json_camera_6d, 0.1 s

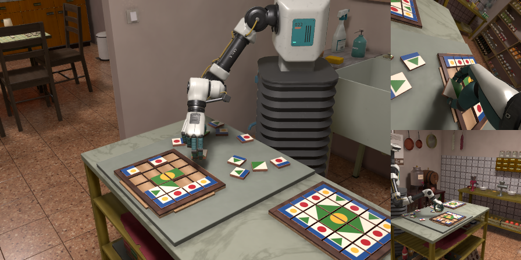R 14 76 1355, 4 89 45, -16 45 -88, 46, tips 14 15 124, 24 76 125, 6 77 125, -10 41 57, -22 41 52. Base. Camera 751, -3 -89 -45
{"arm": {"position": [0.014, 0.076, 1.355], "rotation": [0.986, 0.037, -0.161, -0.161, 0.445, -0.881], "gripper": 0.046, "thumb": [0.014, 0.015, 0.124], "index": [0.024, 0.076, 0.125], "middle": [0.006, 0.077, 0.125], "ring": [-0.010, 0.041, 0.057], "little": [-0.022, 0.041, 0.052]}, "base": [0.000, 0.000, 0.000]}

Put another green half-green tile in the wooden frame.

{"arm": {"position": [-0.002, 0.090, 1.327], "rotation": [0.944, 0.120, -0.309, -0.330, 0.429, -0.841], "gripper": 0.031, "thumb": [0.015, 0.027, 0.122], "index": [0.023, 0.069, 0.124], "middle": [0.006, 0.072, 0.124], "ring": [-0.011, 0.042, 0.057], "little": [-0.021, 0.041, 0.052]}, "base": [0.000, 0.000, 0.000]}
